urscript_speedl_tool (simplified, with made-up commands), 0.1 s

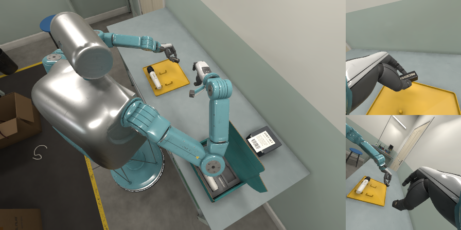R 81 618 531, -21 89 41, -8 -43 90, 34, tips 15 13 124, 15 81 125, 6 44 74. L -18 831 867, 48 84 -24, -45 0 -89, 11, tips 15 -28 124, 15 -64 126, 6 -44 64. Base. Camera 939, -3 88 47, 100 3 0

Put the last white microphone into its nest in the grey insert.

right: speedl(in_tool([0.110, -0.027, 0.069, 0.15, 0.12, -0.64]), a=5)
right: rq_move(163)
right: set_thumb([0.000, 0.000, 0.000])
right: set_index([0.000, 0.000, 0.000])
right: set_middle([0.000, 0.000, 0.000])
left: speedl(in_tool([0.010, -0.045, -0.165, 0.16, 0.00, -0.21]), a=5)
left: rq_move(255)
left: set_thumb([0.000, 0.020, 0.011])
left: set_index([0.000, -0.013, 0.005])
left: set_middle([0.000, 0.000, 0.000])
set_base([0.000, 0.000, 0.00])
